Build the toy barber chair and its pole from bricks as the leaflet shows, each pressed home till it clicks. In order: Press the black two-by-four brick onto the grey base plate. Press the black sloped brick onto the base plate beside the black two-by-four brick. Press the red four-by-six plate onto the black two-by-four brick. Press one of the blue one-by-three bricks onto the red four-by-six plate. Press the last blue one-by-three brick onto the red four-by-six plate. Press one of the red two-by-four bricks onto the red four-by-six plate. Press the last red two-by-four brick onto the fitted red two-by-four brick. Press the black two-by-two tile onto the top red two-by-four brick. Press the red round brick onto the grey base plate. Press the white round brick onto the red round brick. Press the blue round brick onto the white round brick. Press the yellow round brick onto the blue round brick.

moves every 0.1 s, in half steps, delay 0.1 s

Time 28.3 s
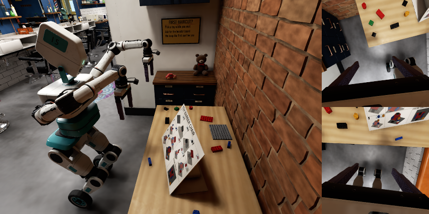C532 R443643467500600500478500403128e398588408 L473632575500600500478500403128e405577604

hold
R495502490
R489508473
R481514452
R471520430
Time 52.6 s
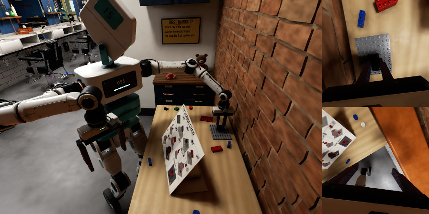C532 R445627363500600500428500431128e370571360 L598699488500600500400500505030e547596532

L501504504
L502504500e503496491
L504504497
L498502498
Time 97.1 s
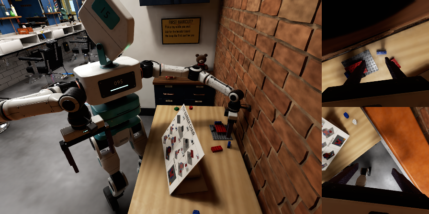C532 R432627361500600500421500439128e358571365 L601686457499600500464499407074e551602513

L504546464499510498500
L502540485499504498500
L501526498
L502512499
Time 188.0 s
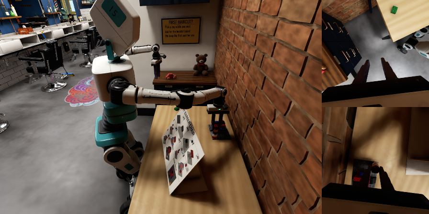C532 R583684469500600490400500504030e525602431 L487652624500600500458500409044e412590623

R494508502
R501514502
R503518501
R502522499
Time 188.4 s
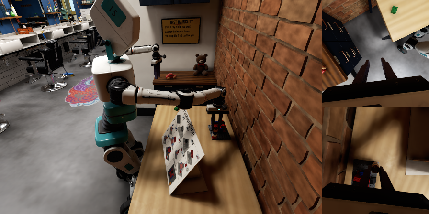C532 R583685469500599490400500505030e525603430 L487652624500600500458500409044e412590623

R502518499
R502518499
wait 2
R500510500
R500502500500500500514
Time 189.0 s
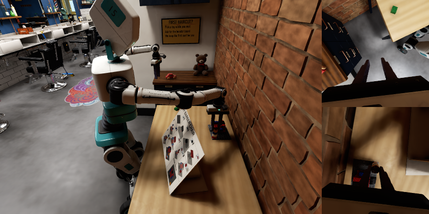C532 R583685469499599490400500505030e525603431 L487652624500600500458500409044e412590623

R500500500
hold
hold
hold
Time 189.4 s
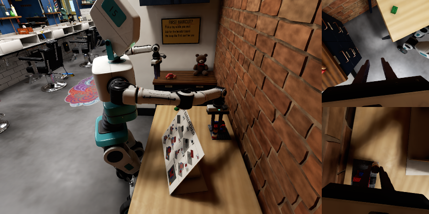C532 R583685469499599490400500505036e525603431 L487652624500600500458500409044e412590623

hold
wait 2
R500484500
R497464499
R488442496502500499500
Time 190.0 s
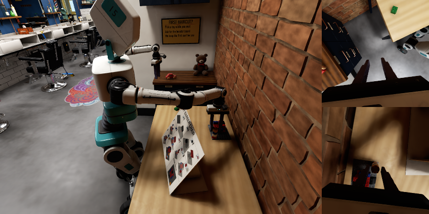C532 R583684469499599490400500505044e525602430 L487652624500600500458500409044e412590623

R476428494506500500500
R465420492509500501500
R455418489509500501536
R453422490509500501500
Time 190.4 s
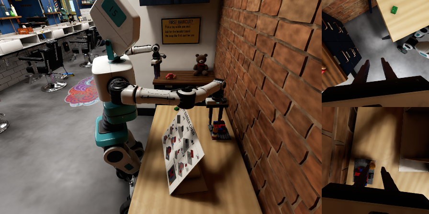C532 R578669468500600494400500505044e525595419 L487652624500600500458500409044e412590623

R453430490507500502500e486466446
R458446490505500502500e485470456
R469464492 Le500502500
R483482496501500502500
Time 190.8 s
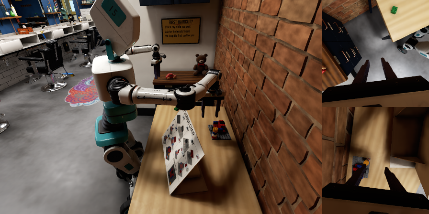C532 R567653465501600499400501504080e522587405 L487652624500600500458500409044e412591623

hold
hold
hold
hold
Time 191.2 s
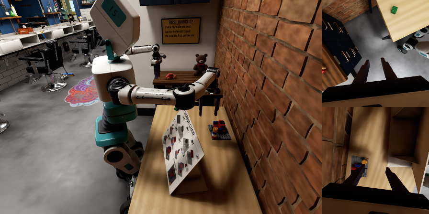C532 R566652465500600500400500504080e522586404 L487652624500600500458500409044e412590623

hold
hold
hold
hold
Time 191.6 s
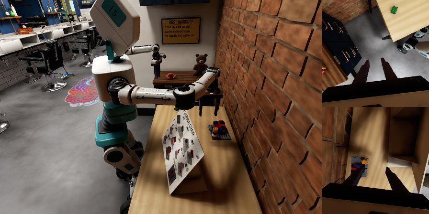C532 R566652465500600500400500504080e522586405 L487652624500600500458500409044e412590623

hold
hold
hold
hold
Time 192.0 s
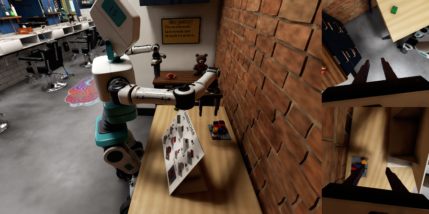C532 R566652465500600500400500504080e522586405 L487652624500600500458500409044e412590623

done
